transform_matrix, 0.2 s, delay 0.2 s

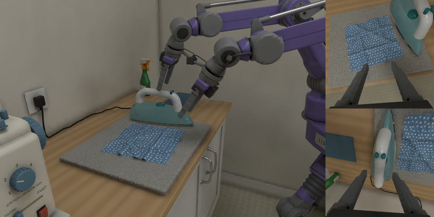R 600 -385 190, 17 -36 -92, 70 70 -14, 62. L 594 -165 152, 35 -38 -86, -78 -63 -3, 55. Camera 900 514 457, -29 -88 -37, -95 32 -2
right matrix: -0.692 0.702 0.171 0.600 0.620 0.698 -0.358 -0.385 -0.371 -0.142 -0.918 0.190; gripper: 0.062
left matrix: 0.528 -0.776 0.346 0.594 -0.675 -0.630 -0.384 -0.165 0.516 -0.031 -0.856 0.152; gripper: 0.055

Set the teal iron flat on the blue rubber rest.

right matrix: -0.698 0.695 0.175 0.601 0.613 0.705 -0.357 -0.388 -0.372 -0.142 -0.917 0.182
left matrix: 0.528 -0.776 0.346 0.594 -0.675 -0.631 -0.384 -0.165 0.516 -0.031 -0.856 0.152
